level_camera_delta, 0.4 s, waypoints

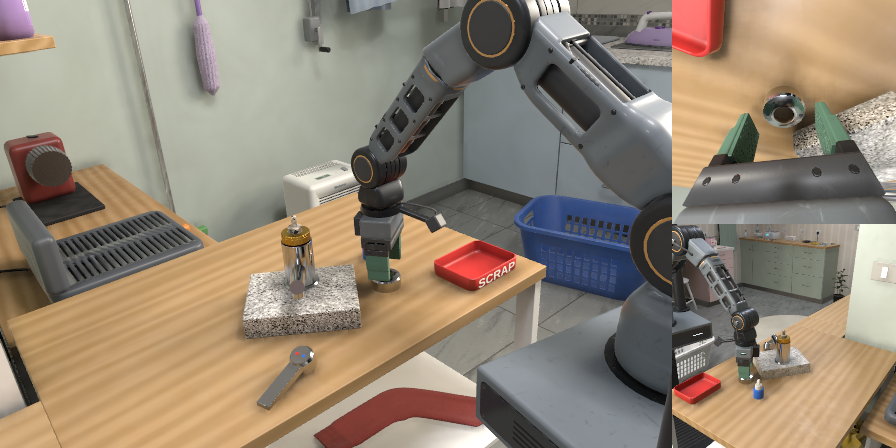R 47 498 907, 1 100 0, -33 0 -94, 70. Camera 546, -3 42 91, 100 8 0

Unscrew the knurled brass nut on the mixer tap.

R486427497500584500496
